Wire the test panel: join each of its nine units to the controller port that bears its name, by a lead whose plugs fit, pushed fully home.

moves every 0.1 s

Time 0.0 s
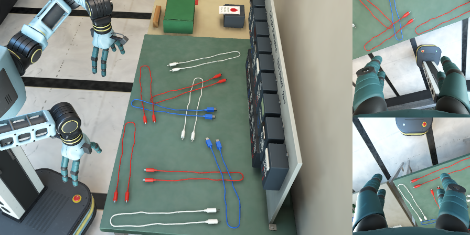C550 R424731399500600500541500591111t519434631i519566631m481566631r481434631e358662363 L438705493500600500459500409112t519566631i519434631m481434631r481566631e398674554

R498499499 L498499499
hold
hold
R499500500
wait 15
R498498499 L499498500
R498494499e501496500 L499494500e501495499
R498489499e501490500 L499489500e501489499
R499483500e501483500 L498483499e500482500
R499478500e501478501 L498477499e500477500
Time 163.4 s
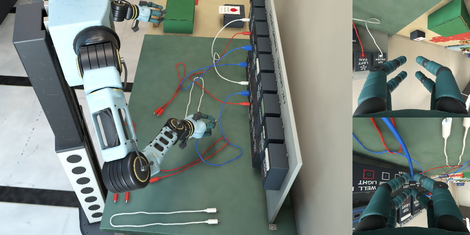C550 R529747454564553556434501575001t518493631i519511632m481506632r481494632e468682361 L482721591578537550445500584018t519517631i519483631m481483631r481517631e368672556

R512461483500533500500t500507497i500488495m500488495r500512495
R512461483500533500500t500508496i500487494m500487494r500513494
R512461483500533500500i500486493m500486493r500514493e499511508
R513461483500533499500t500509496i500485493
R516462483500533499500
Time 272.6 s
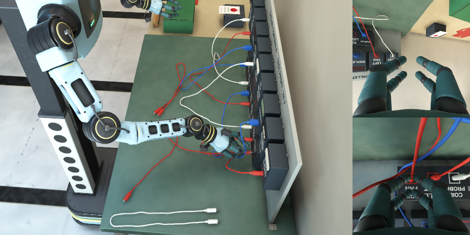C550 R557753428585553494507500600002t519492631i519511632m481507631r481494631e444695407 L498720599589537524474500596018t518518631i519483631m481483631r481517631e430638626

hold
Rt500505498i500491496m500494498r500506498
Ri500490495m500493497r500506497
Rt500507497i500489495m500492496r500508496
R499500499i500489495m500491496
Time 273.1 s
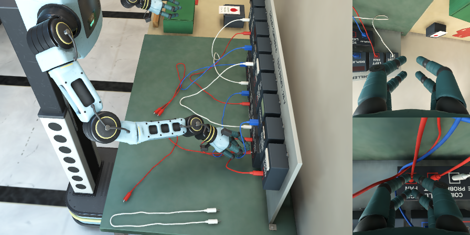C550 R557753428585553494507500600001t519493631i519511631m481506630r481495630e444695407 L499720599589537524474500596018t518518631i519483631m481483631r481517631e430638626

R497500499
R495500499
R494500499t500506497i500490496m500493497r500507497
R495499499t500503499i500494498m500494498r500506498
Ri500493497m500493497r500507497
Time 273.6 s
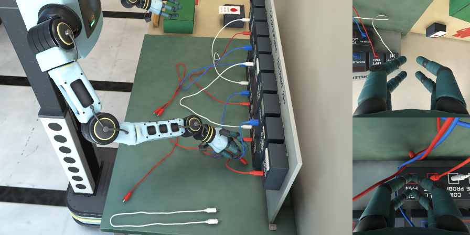C550 R556754428585553494507500600000t519495630i519507630m481507631r481494631e443695406 L499720599589538524474500596018t518518631i519483631m481483631r481517631e430638626

Rt500504499m500492497
Rt500505498i500492497m500491496r500508496
hold
hold
hold
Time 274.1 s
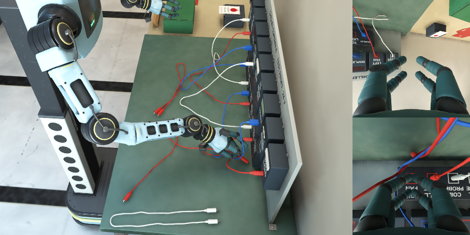C550 R556753428585553494507500600000t519495630i519507631m481506631r481494630e443695406 L499720599589538524474500596018t518518631i519483631m481483631r481517631e430638626

hold
hold
R497499500
R491499500t500503498i500494497m500493497r500506497
R482498501t500498500i500499499m500500499r500500499
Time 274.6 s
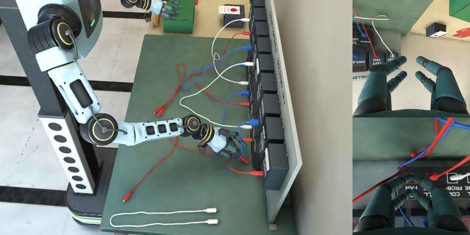C550 R554753428585553494507500600000t519495630i519507631m481506631r481494631e442695406 L499721599589538524474500596018t518518631i519483631m481483631r481517631e430638626

R469496502t500492500i500505500m500506500r500493500
R460494503500501500500t500491501i500507501m500508501r500492501e472499481
R453493506m500507501r500493501e468498480
R449493507e466496481
R448492508i500502500m500502500r500498500e465495482
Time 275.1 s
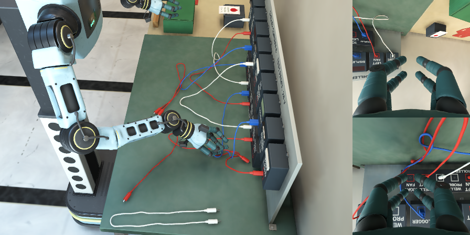C550 R536751431584553494507500600011t519486631i519513631m481514631r481486631e429695398 L499720599589537524474500597018t518518631i519483631m481483631r481517631e430638626

R449491507e466493484
R452492507e470492486
R457493507e474492488
R466494506e480493491
R475495504e486495494
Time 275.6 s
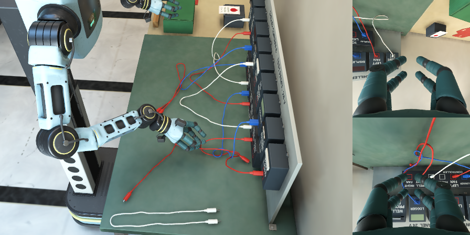C550 R518748434585553494507500600012t519486631i519514631m481514631r481486631e417692392 L499720599589537524474500596018t518518631i519483631m481483631r481517631e430638626

R485497502e492497497
R491499501e496498498
R496499500
hold
hold
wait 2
